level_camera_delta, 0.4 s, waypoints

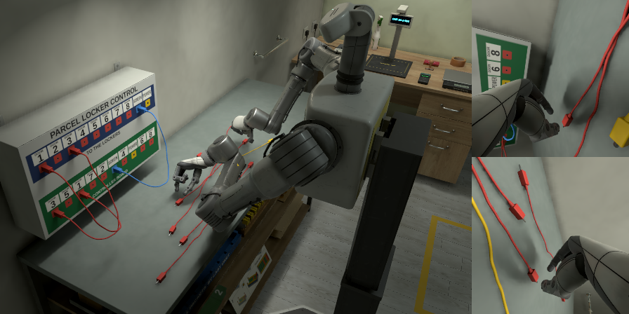R 74 973 1645, 30 77 56, -88 0 47, 10, tips 15 32 134, 16 69 135, 7 47 80, -11 43 71. L -169 972 1221, -35 77 -54, 85 0 -53, 10, tips 16 -32 134, 16 -70 135, 7 -47 80, -11 -44 71. Base. Camera 1028, 2 56 83, 100 -3 0

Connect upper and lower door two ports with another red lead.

R500535507500502499500t500502500i500499500m500500500r500500500 L493535491500499499499t500500499i500500500m500500500r500501499 B500500500
